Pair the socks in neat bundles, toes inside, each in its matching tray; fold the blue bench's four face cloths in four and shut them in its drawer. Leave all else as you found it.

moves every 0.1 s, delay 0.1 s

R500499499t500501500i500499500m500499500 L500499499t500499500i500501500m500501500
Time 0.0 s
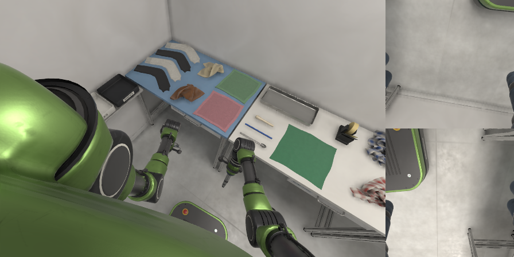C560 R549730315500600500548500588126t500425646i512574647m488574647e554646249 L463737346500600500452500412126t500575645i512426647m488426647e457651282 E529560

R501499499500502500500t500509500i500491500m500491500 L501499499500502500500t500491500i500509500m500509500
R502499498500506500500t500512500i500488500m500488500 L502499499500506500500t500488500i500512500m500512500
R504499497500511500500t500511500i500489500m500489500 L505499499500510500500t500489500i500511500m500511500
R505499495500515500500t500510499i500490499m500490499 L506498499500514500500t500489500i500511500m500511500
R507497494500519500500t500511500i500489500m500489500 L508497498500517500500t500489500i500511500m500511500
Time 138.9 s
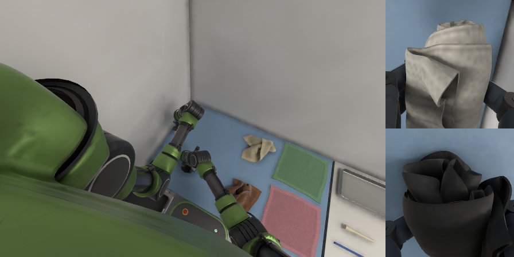C560 R492731326500600500581500441011t500488640i512516643m488516643e541648241 L484705373500600500414500551022t500520645i512481647m488480647e462650285 E529560

Rt500498502i500500501m500500501
Rt500498502i500501501m500500501
Rt500497501i500501501m500501501
Rt500497501i500501501
Rt500498501
Rm500501501
Rt500499501i500501501
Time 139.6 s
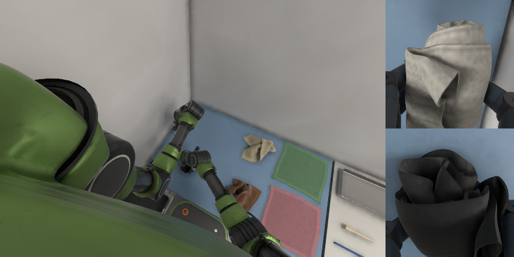C560 R492731326500600500581500441021t500481645i512519646m488519646e541648241 L484705373500600500414500551022t500520645i512481647m488480647e462650285 E529560

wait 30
R501495499
R501489499
R501484499
R500482499
R500481499
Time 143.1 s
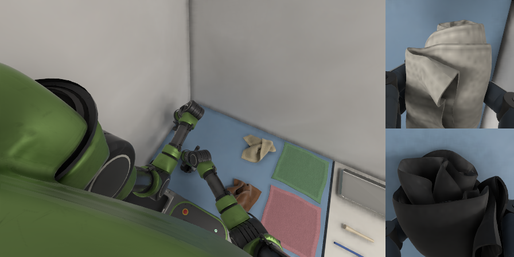C560 R493728326500600500581500441023t500480645i512520647m488519646e542648241 L484705373500600500414500551022t500520645i512481647m488480647e462650285 E529560

R501480498
R505478498
R510475498500499500500
R518473498500498500500
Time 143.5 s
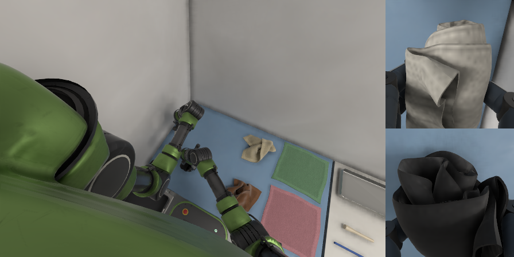C560 R493722326500600500581500441023t500480645i512520647m488519646e543649239 L484705373500600500414500551022t500520645i512481647m488480647e462650285 E529560

R525472497
R531474497500498500500
R534476497500498500500
R536479498500497500500
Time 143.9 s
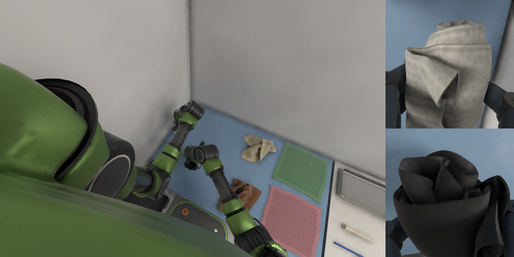C560 R500713326500600500582500443023t500480645i512520647m488519646e545650235 L484705373500600500414500551022t500520645i512481647m488480647e462650285 E529560

R537482498499497500500
R539485499499496500500
R541487499500496500500
R543489500500496500500
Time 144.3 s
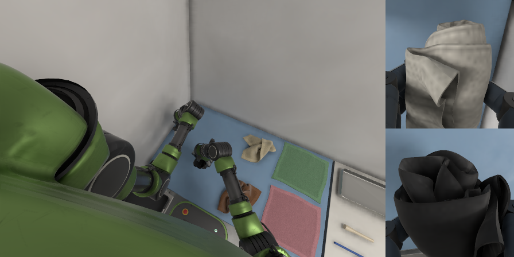C560 R512707326500600500584500446023t500480645i512520647m488519646e548650232 L484705373500600500414500551022t500520645i512481647m488480647e462650285 E529560

R545490501500496499500
R548492502500496499500
R548494502500496499500
R535496501
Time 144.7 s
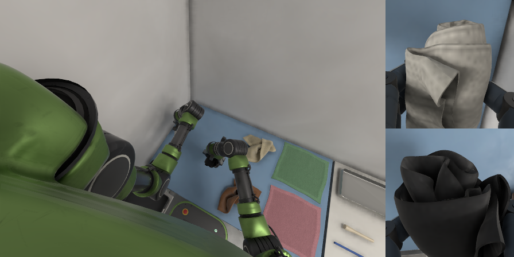C560 R526704326500600500586500450023t500480645i512520647m488519646e551651231 L484705373500600500414500551022t500520645i512481647m488480647e462650285 E529560

hold
hold
R501499499
hold
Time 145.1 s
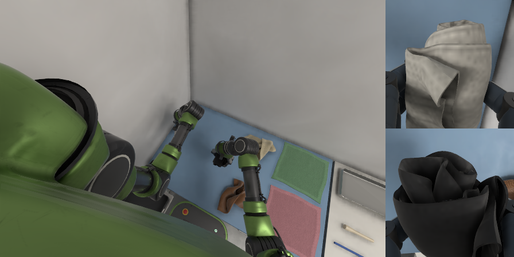C560 R535703327500600500588500452023t500480645i512520647m488519646e552651232 L484705373500600500414500551022t500520645i512481647m488480647e462650285 E529560

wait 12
R501499499 L501499497
R506499500 L504498491
R514499501 L509498482
R524499503 L516497469500499500500
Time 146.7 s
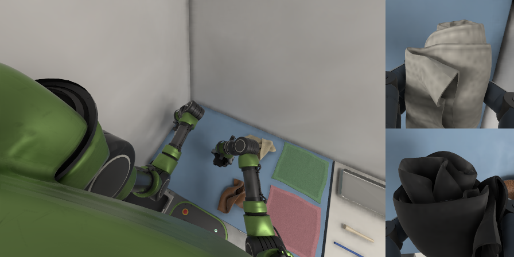C560 R535703327500600500588500452023t500480645i512520647m488519646e552650232 L485705372500600500414500551022t500520645i512481647m488480647e462650285 E529560

R532499504 L522496458
R537499505 L526496451500498500500
R539499505 L527496449
R539500505 L528496448500498500500
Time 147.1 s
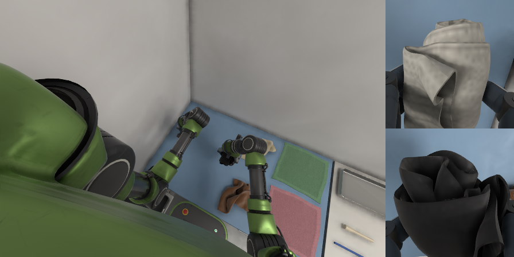C560 R544703328500600500588500452023t500480645i512520647m488519646e553650233 L491704361500600500414500551022t500520645i512481647m488480647e460651278 E529560

R538500505 L526496449499498500500
R532499504 L522496458
R523499502 L516497468
R513499501 L509498481
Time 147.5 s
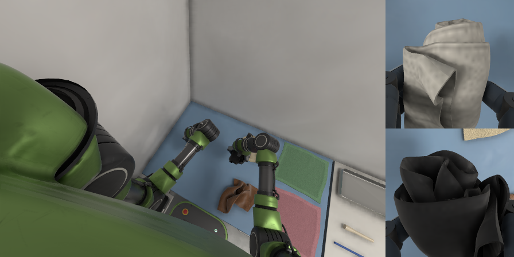C560 R557703330500600500588500452023t500480645i512520647m488519646e556650237 L499703345500600501413499549022t500520645i512481647m488480647e456651272 E529560

L504499490
hold
hold
hold
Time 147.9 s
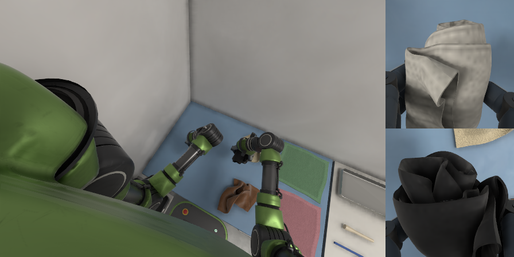C560 R560703331500600500588500452023t500480645i512520647m488519646e556649238 L502703340500600500413500549022t500520645i512481647m488480647e455651271 E529560

hold
hold
hold
R499499500
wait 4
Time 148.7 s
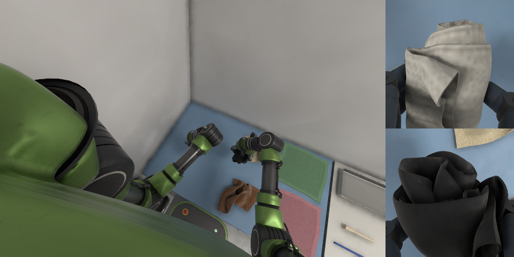C560 R560703331500600500588500452023t500480645i512520647m488519646e556649238 L502703340500600500413500549022t500520645i512481647m488480647e455651271 E529560

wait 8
B499499502
B498498504
L500499499 B497497507
B497496509
B496495512
